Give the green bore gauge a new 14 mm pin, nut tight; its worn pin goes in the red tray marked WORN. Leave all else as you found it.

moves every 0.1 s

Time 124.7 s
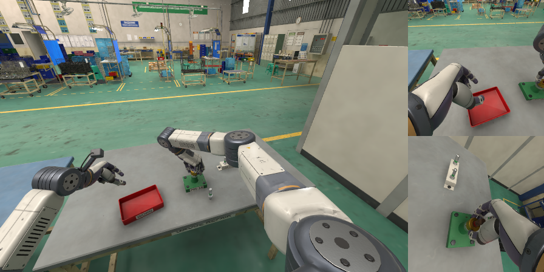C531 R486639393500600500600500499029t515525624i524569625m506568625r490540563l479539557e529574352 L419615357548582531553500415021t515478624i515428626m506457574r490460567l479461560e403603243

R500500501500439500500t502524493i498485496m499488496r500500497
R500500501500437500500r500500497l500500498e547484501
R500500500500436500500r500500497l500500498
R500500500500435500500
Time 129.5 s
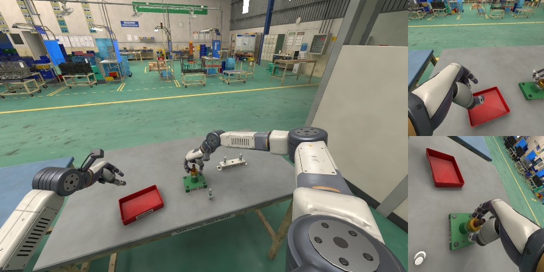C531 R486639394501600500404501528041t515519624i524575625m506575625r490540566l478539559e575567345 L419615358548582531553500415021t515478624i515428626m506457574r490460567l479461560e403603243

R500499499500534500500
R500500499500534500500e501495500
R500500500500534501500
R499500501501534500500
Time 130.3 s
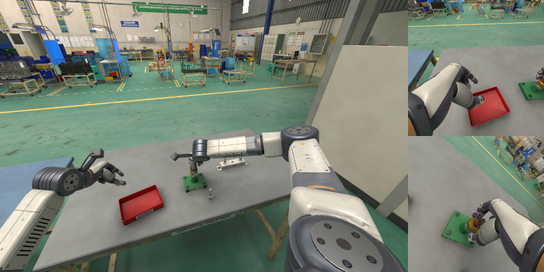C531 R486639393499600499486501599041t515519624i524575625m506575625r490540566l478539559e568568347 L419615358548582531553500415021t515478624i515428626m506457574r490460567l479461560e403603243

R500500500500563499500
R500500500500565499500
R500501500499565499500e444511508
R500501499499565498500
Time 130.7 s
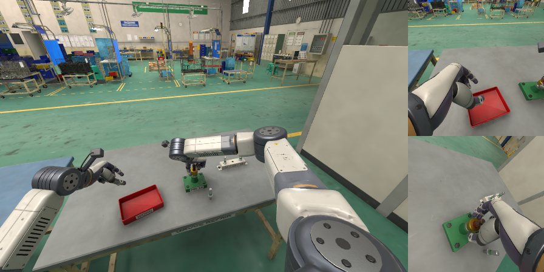C531 R486639394498600500567501574041t515519624i524575625m506575625r490540566l478539559e548571352 L419615358548582531553500415021t515478624i515428626m506457574r490460567l479461560e403603243

R500500499499565498500
R499501498499565499500
R499501499499559500500e457509496
R500500499499546500500e468500497
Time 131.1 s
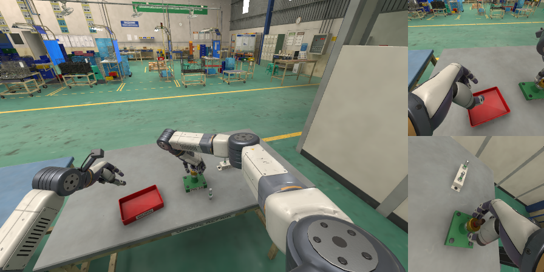C531 R486639393500600500600500497041t515519624i524575625m506575625r490540566l478539559e529577351 L419615357548582531553500415021t515478624i515428626m506457574r490460567l479461560e403603243

R500499500499530500500
hold
R500500500500504500500
hold
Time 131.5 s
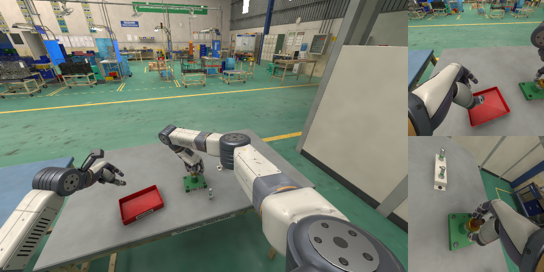C531 R486639393500600500596500471041t515519624i524575625m506575625r490540566l478539559e523576350 L419615358548582531553500415021t515478624i515428626m506457574r490460567l479461560e403603243

hold
Rt500505500i500495500m500496500
R500500499500499500500
Rt500505500i500495500m500496500
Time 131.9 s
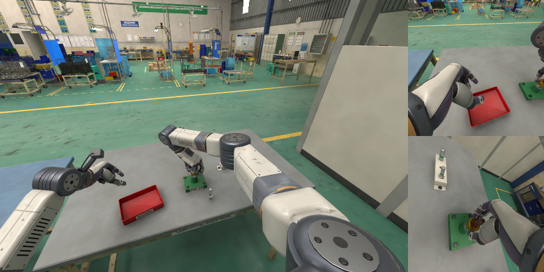C531 R486639393500600500596500471034t515522625i524571625m506571625r490540566l478539559e523576350 L419615357548582531553500415021t515478624i515428626m506457574r490460567l479461560e403603243

Rt499500500i500495500m500496500
R500500500500499500500i500497500m500496500
R500500500500496500500i499500500m500496501e503495501
R500500500500487500500t500506499i499496499m500499500
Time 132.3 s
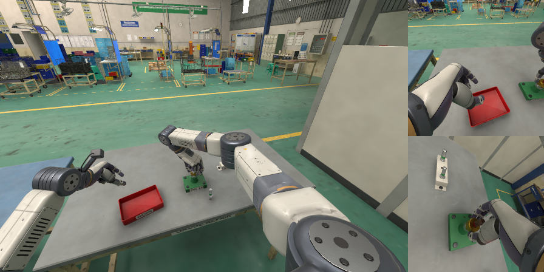C531 R486639393500600500597500475032t515521625i524569626m506568626r490540566l478539559e524576351 L419615357548582531553500415021t515478624i515428626m506457574r490460567l479461560e403603243

R499500500500475500500t501517496i499491498m500495498r500500498l501501498
R500500501500459500500t502520495i499489497m500493496r500500497
R500500501500446500500r500500497l501500497
R500500501500438501500t502519495i499487497m500491497r500500497l500500498e545486503
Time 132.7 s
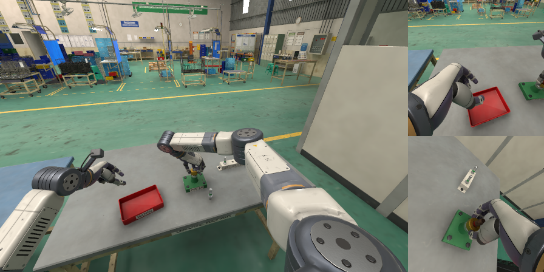C531 R486639393500600500594500534029t515524624i524569625m506568625r490540563l479539557e533573352 L419615358548582531553500415021t515478624i515428626m506457574r490460567l479461560e403603243

R500500501500436501500t503522494i499486497m500490497r500500497l500500498
R500500500500436500500t503524493i498486496m500489496r500500497l500500498e552486497
R499500500500436500500t504526492i498486496m499489496r500500497l500501498
R499500500500436500500l500501498e553488490
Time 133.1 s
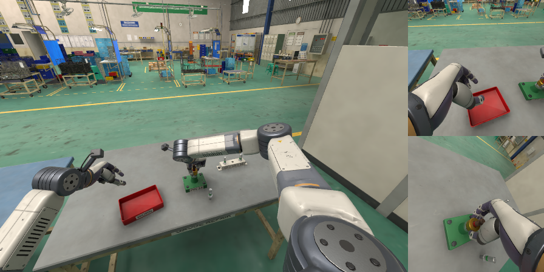C531 R486639394500600500533500594028t514524624i524568626m506567625r490540559l479540554e553568351 L419615357548582531553500415021t515478624i515428626m506457574r490460567l479461560e403603243

R499500499500437501500r500501498l500501498
R499500499500440501500
R499500499500443501500e537492486
R499500499500451501500r499501498l500501499
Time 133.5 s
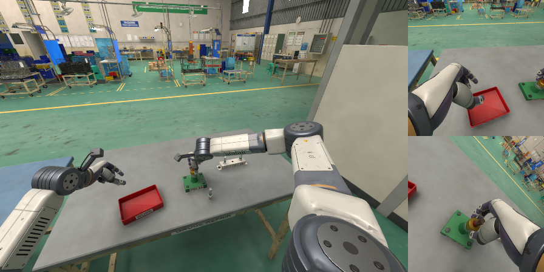C531 R486639393501600500455500589028t515525624i524568626m505567625r490541557l478541552e571564346 L419615357548582531553500415021t515478624i515428626m506457574r490460567l479461560e403603243

R499500498500459501500
R499500498499465500500
R499500498499467500500
R499500498499468500500
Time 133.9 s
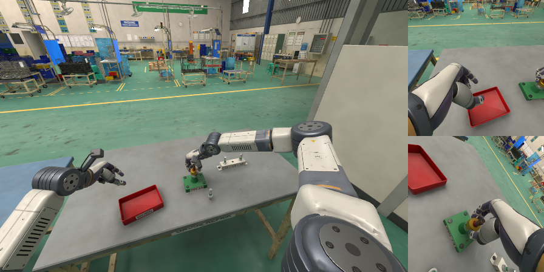C531 R486639393501600500421501561028t514525624i524568626m505567625r490542556l478542551e575563344 L419615357548582531553500415021t515478624i515428626m506457574r490460567l479461560e403603243

R499500499499468501500
R499500499499468500500
R499500498499468500500
R499500498500463500500e487520504
